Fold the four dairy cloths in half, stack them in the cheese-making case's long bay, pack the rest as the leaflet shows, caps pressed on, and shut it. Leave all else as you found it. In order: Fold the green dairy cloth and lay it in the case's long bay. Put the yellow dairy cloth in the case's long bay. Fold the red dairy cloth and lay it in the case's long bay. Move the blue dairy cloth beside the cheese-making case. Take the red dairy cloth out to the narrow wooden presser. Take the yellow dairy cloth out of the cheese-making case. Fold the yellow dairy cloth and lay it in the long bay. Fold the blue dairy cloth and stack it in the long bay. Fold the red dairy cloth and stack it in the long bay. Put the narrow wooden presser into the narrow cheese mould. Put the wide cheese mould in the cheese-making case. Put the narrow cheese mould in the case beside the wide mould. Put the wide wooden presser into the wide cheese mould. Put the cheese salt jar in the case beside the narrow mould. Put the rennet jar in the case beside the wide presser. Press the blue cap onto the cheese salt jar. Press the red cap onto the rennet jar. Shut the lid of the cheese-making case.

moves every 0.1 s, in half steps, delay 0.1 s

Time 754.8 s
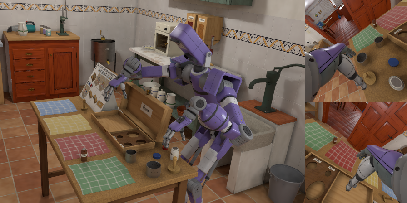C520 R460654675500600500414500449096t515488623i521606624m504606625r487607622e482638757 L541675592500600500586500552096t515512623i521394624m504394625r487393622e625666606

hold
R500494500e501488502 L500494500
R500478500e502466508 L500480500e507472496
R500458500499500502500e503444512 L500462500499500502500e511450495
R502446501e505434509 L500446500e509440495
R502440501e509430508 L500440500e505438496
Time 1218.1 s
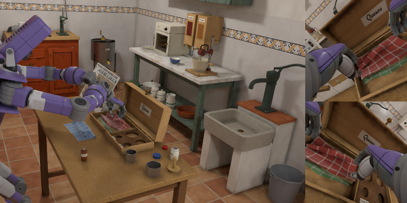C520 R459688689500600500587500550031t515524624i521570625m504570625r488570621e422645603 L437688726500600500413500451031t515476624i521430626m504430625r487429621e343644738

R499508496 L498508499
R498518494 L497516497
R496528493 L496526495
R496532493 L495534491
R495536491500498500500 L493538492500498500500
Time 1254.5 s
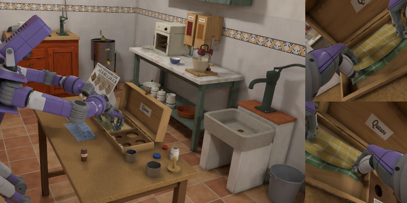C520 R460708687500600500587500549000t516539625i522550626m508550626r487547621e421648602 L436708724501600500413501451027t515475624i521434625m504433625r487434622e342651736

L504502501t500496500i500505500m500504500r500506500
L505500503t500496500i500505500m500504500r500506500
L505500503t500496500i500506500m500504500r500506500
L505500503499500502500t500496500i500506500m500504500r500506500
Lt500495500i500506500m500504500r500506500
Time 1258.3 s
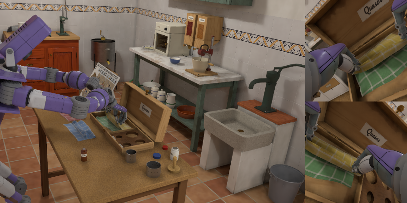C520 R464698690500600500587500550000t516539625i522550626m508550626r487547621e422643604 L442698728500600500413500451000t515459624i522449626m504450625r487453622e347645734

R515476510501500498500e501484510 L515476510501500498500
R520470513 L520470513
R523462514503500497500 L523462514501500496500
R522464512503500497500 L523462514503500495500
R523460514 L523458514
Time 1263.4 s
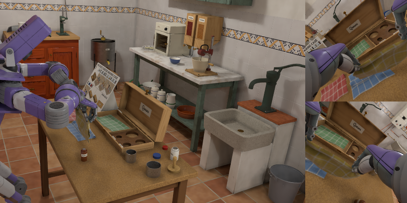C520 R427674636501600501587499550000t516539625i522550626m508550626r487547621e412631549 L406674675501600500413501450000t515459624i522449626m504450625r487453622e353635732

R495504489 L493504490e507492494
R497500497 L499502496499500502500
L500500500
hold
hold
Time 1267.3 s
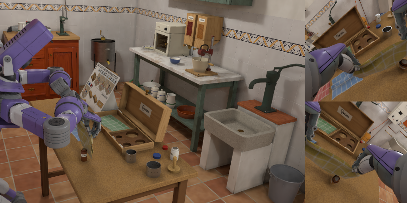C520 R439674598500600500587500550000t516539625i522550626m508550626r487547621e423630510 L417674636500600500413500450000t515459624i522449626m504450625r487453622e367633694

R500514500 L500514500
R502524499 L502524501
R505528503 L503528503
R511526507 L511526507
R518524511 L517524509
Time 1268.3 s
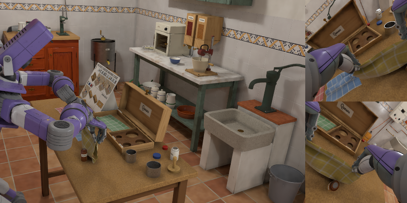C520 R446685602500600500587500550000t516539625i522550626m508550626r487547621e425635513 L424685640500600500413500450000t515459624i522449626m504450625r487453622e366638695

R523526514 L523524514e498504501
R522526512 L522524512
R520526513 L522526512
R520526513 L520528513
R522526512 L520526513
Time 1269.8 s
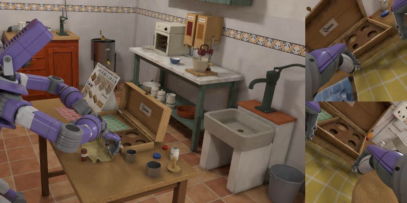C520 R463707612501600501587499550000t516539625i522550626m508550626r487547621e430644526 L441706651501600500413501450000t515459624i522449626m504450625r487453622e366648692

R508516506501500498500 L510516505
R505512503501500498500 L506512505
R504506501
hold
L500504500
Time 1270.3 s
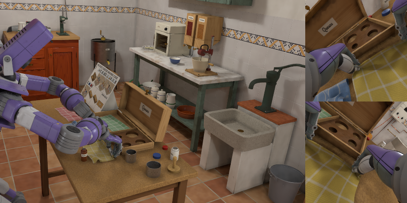C520 R465710614503600502587497550000t516539625i522550626m508550626r487547621e430646527 L443709652503600501413503450000t515459624i522449626m504450625r487453622e366649691

hold
Ri497479490m497489495
Rt502525488i498488494m497495496r500506501 Lt503478489i498513494m500503497r500495500
R499500498t500503496i499506500m498507499r500510500 L498502499t501499497i499494500m500490500r500487500
Rt500487499i500516500m499513500r500520501 Lt500514500i499486500m500486501r499480500
Rt500484500i500517501m499518501r500514500 Lt500517500i499484500m501487500r500484500
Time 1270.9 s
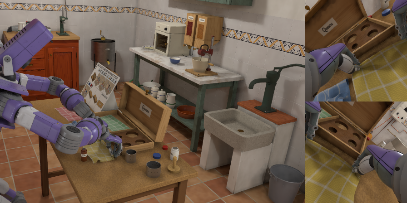C520 R465710614503600502587497550000t515540625i521552626m505551625r487551622e430646527 L443709652503600501413503450000t515459624i523448626m503448624r487448622e366649691

Rt500484501i500515499m499514500r501508499 Lt500517502i499485499m501487501r501490500
Rt500493500i500506499m500507500r500505499 Lt500507500i499494499m500493500
Rt500499500i500501499r500504500 Lm500493501
Lt500499500i500501500
R501500502 Lm500494501
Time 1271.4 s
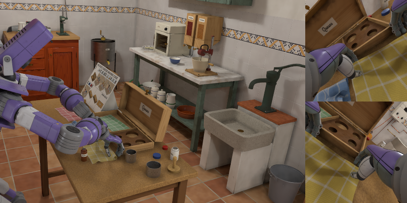C520 R465710613503600502587497550030t515524624i521569625m504569625r488568621e430646527 L442710652503600501413503450028t515476624i521431625m504435625r488432622e366649691

hold
R498500501 L502500501m500493501
R498500499 L500498500
R497498497 L500498500m499493501
L500498500
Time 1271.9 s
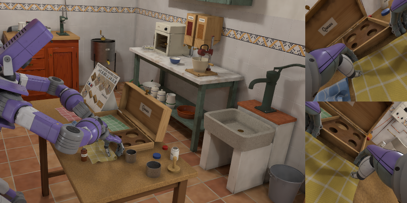C520 R464710613503600502587497550029t515525624i521569625m504569625r487569622e430646527 L442710651503600502413503450028t515475624i521432625m504432625r488432622e366649691

R498500499 L500498500m499495501
hold
Lm500498501
R500500500
Lm500499500
Lm501500500
hold
Lm500500501
L500500500501500498500
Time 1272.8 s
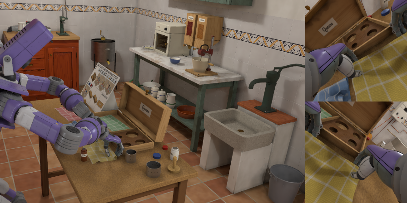C520 R464709613503600502587497550029t515525624i521569625m504569625r487569622e430646526 L442709651503600502413503450029t515475624i521432625m504430626r488432622e366649691

R499502498503500495500 L499502498505500494500m500501500
R498504499505500490500 L498504499505500490500
R495506497507500489500 L497504497507500488500m500502499
R498504499507500489500 L496504499507500488500
L498502499506500492500
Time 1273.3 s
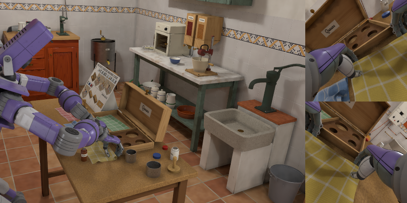C520 R464710613508600505586490550029t515525624i521569625m504569625r487569622e429647525 L442710651509599505414511450029t515475624i521432625m504431626r488432622e365650691

R500500500501500498500
hold
hold
R499502498t501504500i500498500m500497500r500497500 L499502498t500498500i500502500m500503500r500503500
R498502499t500506500i500496500m500495500r500495500 L498502499t500495500i500504500m500505500r500506500
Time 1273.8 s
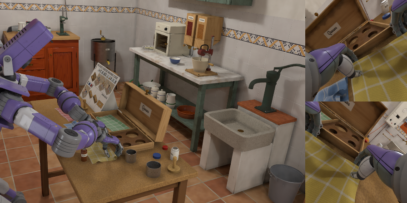C520 R464710613511599507586487550029t515525624i521568625m504569625r487569622e428648524 L442710651513599508414515450028t515475624i521432625m504432625r488432622e365651691

R498502499r500495500 L498502499m500505500
R498502499t500505500i500496500m500495500r500495500 L498502499t500496500i500504500m500505500r500506500
R498502499t500505500i500496500m500495500r500495500 Lt500496500i500504500m500506500r500506500
R498502499t500505500i500496500m500495500r500495500 L498502499t500496500i500504500m500506500r500506500
R498504499t500505500i500496500m500495500r500495500 L498502499t500496500i500504500m500506499r500506500
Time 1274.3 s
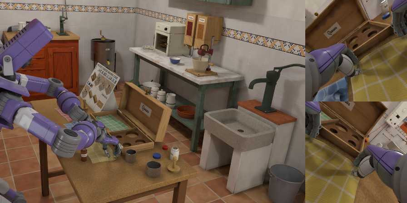C520 R463710612511599507586487550015t515532625i521562625m504561625r487561622e428648523 L441710651513599508414515450016t515469624i521437625m504439626r488441622e365651691

Rt500506500i500496500m500495500r500494500 L498502499t500496500i500504500m500506499r500506500
Rt500506500i500496500m500495500r500494500 Lt500495500i500504500m500506499r500506500
Rt500507499i500496500m500494499r500494500 Lt500495500i500505500m500506500r500506499
R500502500t500508499i500495500m500494499r500494500 Lt500495500i500505500m500506500r500506499
Rt500508499i500495500m500493499r500494500 L500500500t500494500i500505500m500506499
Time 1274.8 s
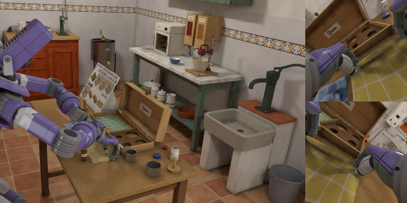C520 R463710612511599507586487550003t515538625i521557625m504556626r487552622e428648523 L441710651513599508414515450005t515464625i521444625m504445626r488450622e365651691

Ri500495500 Lt500493500i500506500m500508499
Ri500494500m500495499 Lt500491499i500506499m501503498
Rt500502499i500493499m500498498 Lt500496498i500508498m501502498
Rt500504499i500493498m500496498 Lt501487496m501507497
Rt501516494i499491496m500493496 Lt502475490i498514494m501511495
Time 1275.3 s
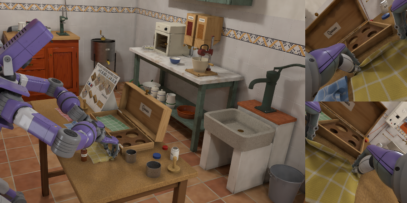C520 R463710612511599507586487550000t515539626i521553626m504554626r487547622e428648523 L441710650513599508414515451002t515464626i522447626m504446626r488453621e365651691

Rt503528488i498485493m501490495 Lt504464484i497519491m501514494
Rt504537481i498482490m501488494 Lt504462482i497521490m501514493
Ri499482491
Rt505536482 Lt504464482
hold
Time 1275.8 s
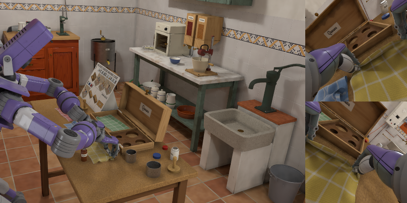C520 R463710612511599507586487550000t514541625i520552626m504551625r487547622e428648523 L441710650513599508414515451000t515460625i522446627m502449626r488453621e365651691

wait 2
R499496496 L498494501499500502500
R497486497499500502500 L496486499
R492474494 L491474497497500503500e500480508
R487466491499500502500 L485466492497500503500
R479464485497500503500r501495497 L477464486497500505500
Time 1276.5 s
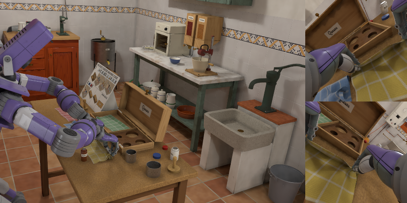C520 R461706611510599506586488550000t513547623i520548624m503552626r487547622e428647522 L439706650511599506414512450000t515460625i522446627m502450626r488453621e365649692

R475466485497498503500t507526486 L472468483497500505500
R472466483497498505500r501496498e497476482 L470466482497498505500
R472466483497500505500e497476482 L470466482
R470468482497500505500e495480483 L471468479499500504500
R470468482 L470468482497500505500
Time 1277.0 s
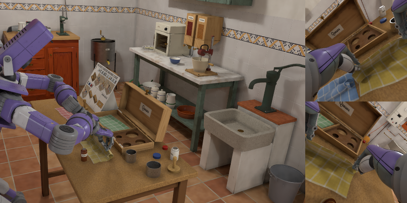C520 R454697607507600504586492550000t511550622i520547624m503552626r488543619e427641517 L432697645507600504414509449000t515460625i522446627m502450626r488453621e365646694

R470468482497498503500t505511495i500493497m501493496r499506501 L470468482497498505500
R470468482497498505500 L470466482497498505500e504482501
R472468483497498505500t505512495 L469468480e506482498
R472466483497498505500t504510495i500494497m501494497 L471466479497500505500e506484498
R472468483t503504498i500497499m501496498r500501501 L472468481497498505500e508486498
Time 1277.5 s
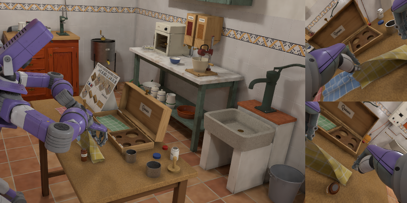C520 R446689602504600503585496552000t512549622i521548624m503552626r488548620e424637512 L423689640504600502414504449000t515460625i522446627m502450626r488453621e365642694

R473466485497500503500t502499500i500501501m500498499r500502501 L470466484497498505500
R477470486497498505500t501497500i500502501m500499499 L475468485
R482474489m500499500 L480474487499498502500e509476495
R485482492499498502500t501496501i501501501 L484482488e508468498
R490488495t501498500i501502501 L489488493499500502500e506472498
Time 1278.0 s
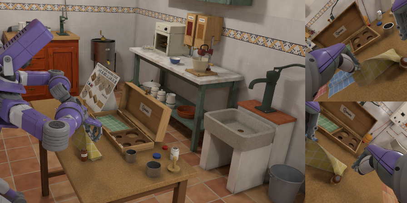C520 R440681599501600501585499553000t512546622i522548625m503552626r488550621e422633509 L416681636501600500415501447000t515460625i522446627m502450626r488453621e367637693

R495492497498500501500
R499498498t501499500 L498498501501500502500
hold
hold
hold
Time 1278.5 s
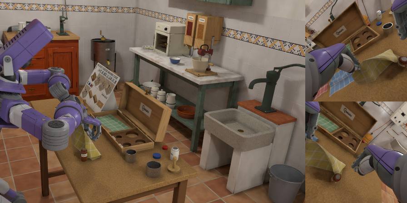C520 R439679598500600500585500553000t512546621i523550626m503552627r488550621e422633509 L415679635500600500415500447000t515460625i522446627m502450626r488453621e368634693

hold
hold
hold
hold
hold
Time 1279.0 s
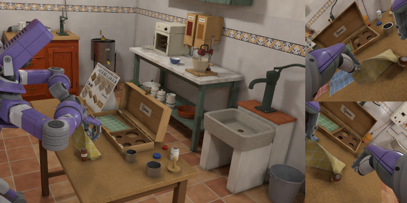C520 R439680598500600500585500553000t512546621i523550626m503552627r488550621e422633509 L415679635500600500415500447000t515460625i522446627m502450626r488453621e368634693

hold
hold
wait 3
R501502504i501500500m500499499 L505504503
R507504508500502500500t500496501i501504501m499502500r500503500 L512510507500502500500
R512506513t500486502i501511502m500511500r500511501 L520516511
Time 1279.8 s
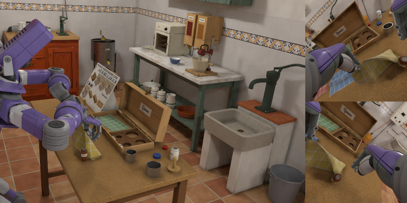C520 R439680598500600500585500553000t512546621i524550626m503551626r488550621e423633509 L416680636500600500415500447000t515460625i522446627m502450626r488453621e368634693

R515508516501504502500t500478502i501521503m500518501r500514500 L525520515499502498500
R517510516t500480501i500516500m501516500r500516500 L526522517
R521512515t501488500i499514500m501510499r500511500 L528524517
R523512514t501495500i498505498 L527528515
R522512512i498501499 L525528515
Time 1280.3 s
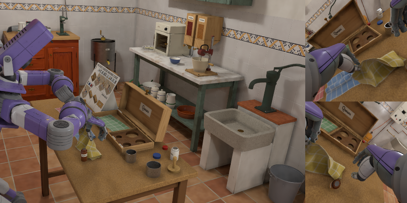C520 R444682602499600500586501551032t513524623i524571627m503570626r487569622e425634513 L423686640500600500414500448000t515460625i522446627m502450626r488453621e367637694

R520512513t501500501 L524528518500500500500
R520512513i499499499 L526530517e496510501
R520512513 L525532513e499508498
R520512513t501501500i499499499m501499499 L525530513e499510498
R520514513m501499500 L523530514e499512498
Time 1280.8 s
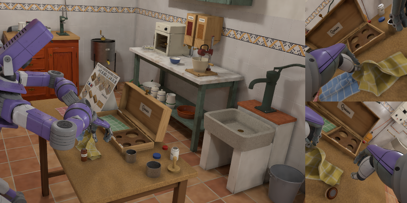C520 R449686606499600500586501551032t514523624i522571626m503571626r487570622e427636516 L430694644500600500414500448000t515460625i522446627m502450626r488453621e366640694

R522514512 L524532516
R520514513 L525532515
R520514513 L523530514
R522516512e506500515 L523532514
R520516513 L522532512
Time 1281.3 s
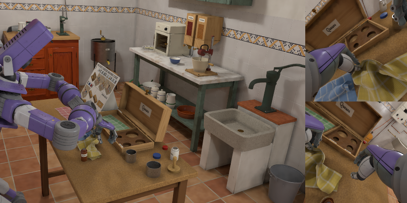C520 R455689609499600500586501551031t515524624i521570625m504570626r487570622e429638520 L436702648500600500414500448000t515460625i522446627m502450626r488453621e366643693

R520514513 L520530511
R518514511 L515526510
R513510509 L511518507
R507506504 L506512505
R504504501 L503506503
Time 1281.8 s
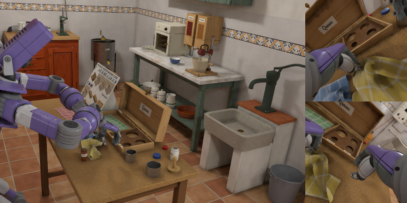C520 R460693612499600500586501551031t515524624i521570625m504570626r487570622e430639524 L440709650500600500414500448000t515460625i522446627m502451625r488453621e367647691

hold
hold
hold
hold
R492500500500504500500
R483500499499508498500
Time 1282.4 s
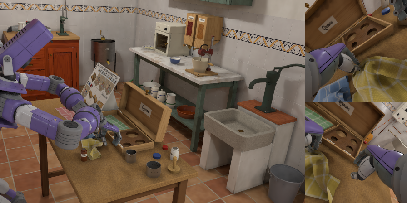C520 R460693612499600500586500551031t515524624i521570625m504570626r487570622e430639524 L441709650500600500414500448000t515460625i522446627m502451625r488453621e367647691

R475500499499512498500
R468502497500516500500
R462502499501520502500
R460504497500522500500
R458504498498522501500
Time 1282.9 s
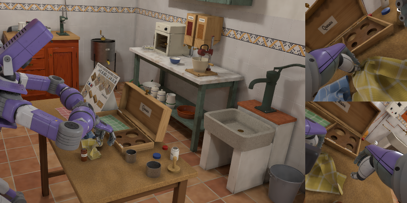C520 R452693611500600501593500538031t515524624i521570625m504570626r487570622e430641525 L441709650500600500414500448000t515460625i522446627m502451625r488453621e367647691

R460504497498520501500
R460506497500520500500e507508523
R462510497500520500500
R465522500500514500500
R470534503
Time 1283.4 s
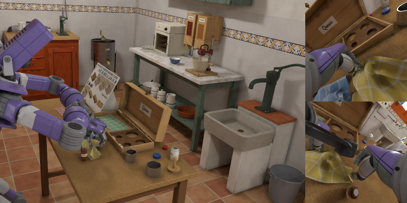C520 R441695611500600501598500520031t515524624i521570625m504570626r487570622e432644530 L441709650500600500414500448000t515460625i522446627m502451625r488453621e367647691

R480540502
R490538501
R498530501
R500522500
hold
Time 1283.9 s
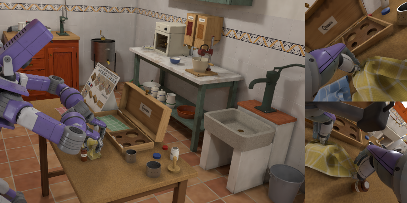C520 R437704611500600500598500519031t515524624i521570625m504570626r487570622e431650532 L441709650500600500414500448000t515460625i522446627m502451625r488453621e367647691

R500504500
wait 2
Rt500502500i500498500m500497500r500497500
R502502501t500504500i500496500m500495500r500494500
R502504501i500496500m500495499
Rt500504500i500496500m500494499r500494500
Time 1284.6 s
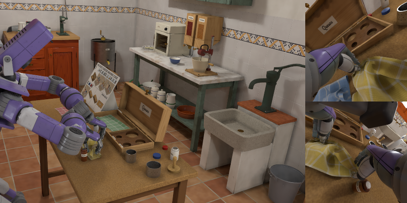C520 R438706611500600500598500519026t515526624i521567625m504566626r487566622e431650532 L441709650500600500414500448000t515460625i522446627m502451625r488453621e367647691

R500502500t500503500i500496500m500495500r500494500
Rt500503500i500496500r500494500
Rt500503500i500496500m500496500r500494500
Rt500504500i500496500m500495500r500494500
Rt500504500i500496500m500495500r500494500
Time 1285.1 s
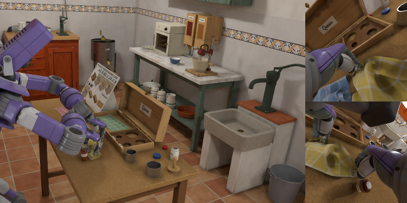C520 R438706611500600500598500519015t515531624i521561625m504560625r487557622e431651532 L441709650500600500414500448000t515460625i522446627m502451625r488453621e367647691

Rt500504500i500496500m500495500r500494500
Rt500504500i500495500m500495500r500494499
Rt500504500i500495500m500495500r500494499
Rt500504500i500495500m500495500
Rt500504500i500495500m500495500r500498500
